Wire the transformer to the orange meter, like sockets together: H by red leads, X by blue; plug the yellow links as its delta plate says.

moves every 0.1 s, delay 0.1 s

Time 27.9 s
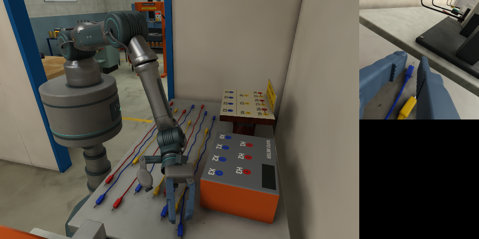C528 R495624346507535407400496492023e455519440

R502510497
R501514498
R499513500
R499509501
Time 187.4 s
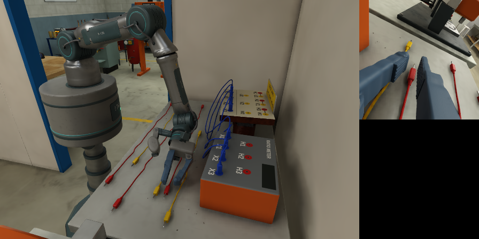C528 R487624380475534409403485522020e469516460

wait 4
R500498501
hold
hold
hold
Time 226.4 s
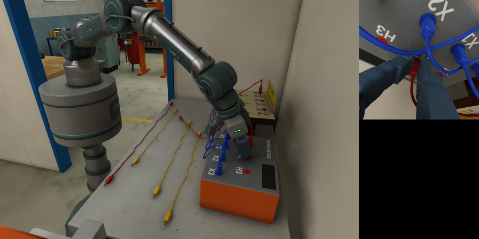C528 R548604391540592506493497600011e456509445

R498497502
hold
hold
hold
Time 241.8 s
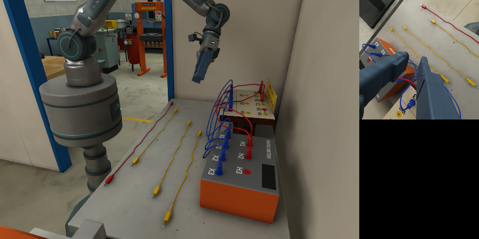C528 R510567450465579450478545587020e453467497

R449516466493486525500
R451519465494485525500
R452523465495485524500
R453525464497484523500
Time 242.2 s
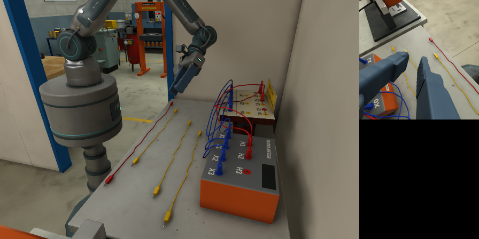C528 R490573436452559435446538575020e454469494

R455527465498484521500
R456529465499484520500
R457531465500483519500
R457532465501483517500
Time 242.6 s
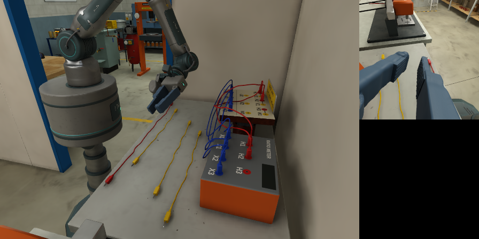C528 R471585421453542423422520559020e458475486

R457533466501484515500
R458535467502485514500
R460538468503485512500
R461540469504486511500
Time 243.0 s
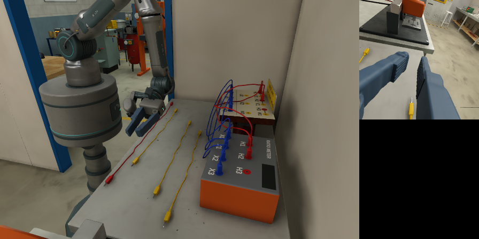C528 R454598407463534414408500540020e460484472

R464540474503488508500
R470539480503491506500
R479533487502494504500
R487526493
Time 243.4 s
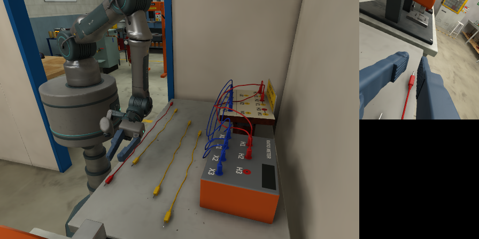C528 R440615395473534410404487524020e458498454

R493518497
R496512499
R497506500
hold
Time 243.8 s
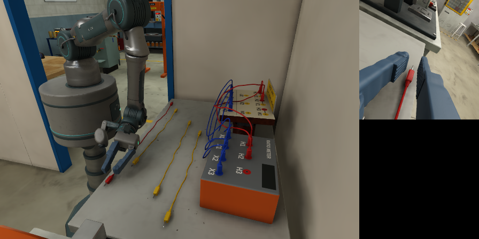C528 R437623393475534409403485521020e458507448

hold
hold
R499502502
R498506503501500500500
R498508503
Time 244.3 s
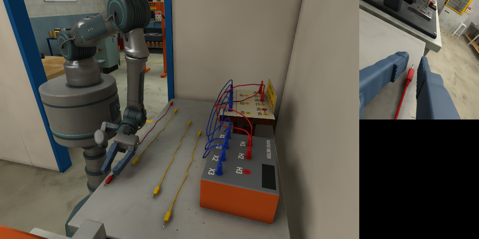C528 R436624393475534409403485521020e458508448

R498507502501500499500
R499507502
R498507501
R499506501
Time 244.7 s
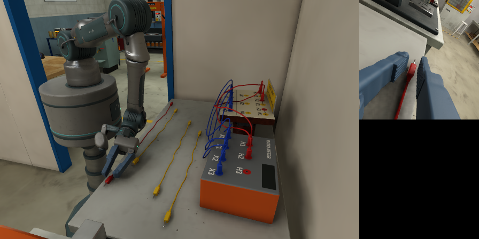C528 R436628393475535410403485521020e458511447

R499503501
hold
R499499501
hold
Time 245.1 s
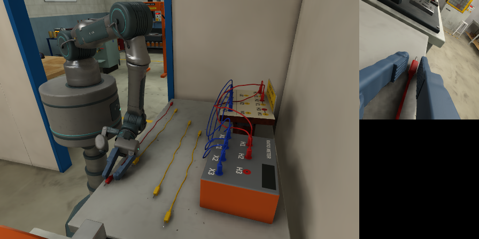C528 R436630393475535410403485521020e459513446

hold
R499500501
hold
R499500501
R499500501500500500503
R499500501500500500503
R499500501500500500503
hold
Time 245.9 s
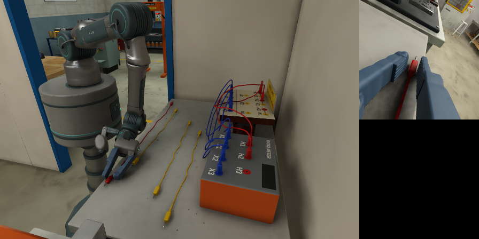C528 R436630393475535410403486521021e459514446

hold
hold
R500500500501500500478
hold
R499499501
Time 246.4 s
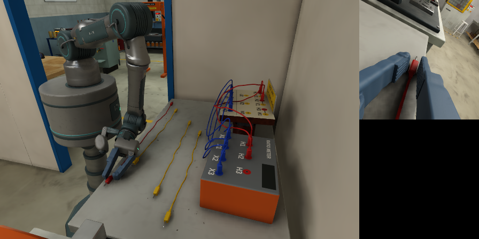C528 R436631393475536410403486521013e459514446

hold
hold
hold
R499490501499502500500
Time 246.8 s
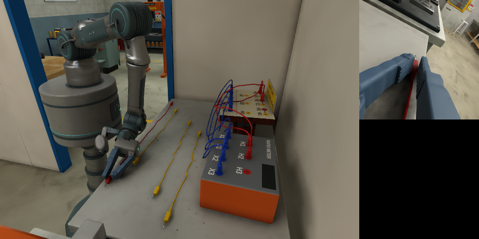C528 R436631393475536410403486521011e459513446

R500479501498504500500
R504466500498509500500
R507457499497514499500
R514449497497519498500
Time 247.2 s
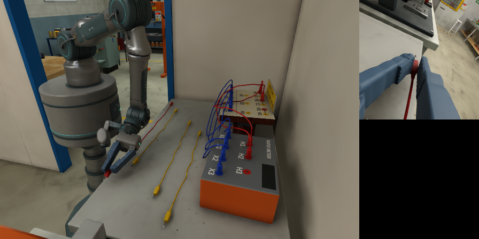C528 R437621393467534412406486530011e459507449

R520446495496522496500
R527449495497524494500
R532454495499525493500
R538460495501525491500
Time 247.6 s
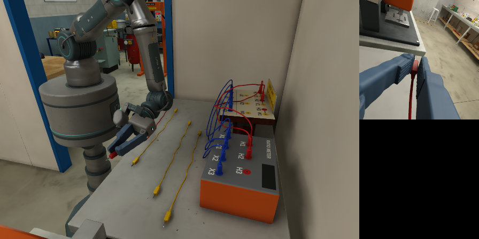C528 R446600391443534425419494558011e456491458

R541465496502525488500
R543469497503525485500
R545471498504525483500
R546473499504523481500
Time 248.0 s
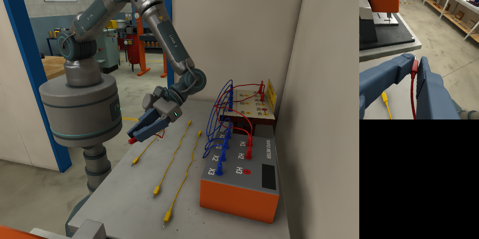C528 R464587389428549451445503583011e455488460

R546475500505522479500
R547476501506520477500
R548477501506519475500
R550479499505517474500
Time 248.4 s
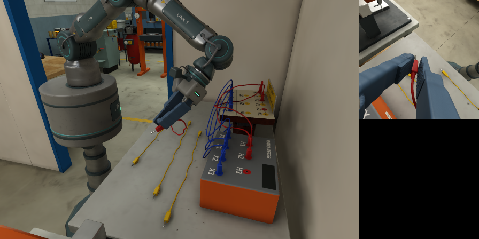C528 R485576389436573477474508596011e456491457

R551481498505516472500
R552483495505514471500
R553485492504513470500
R555489487503511470500
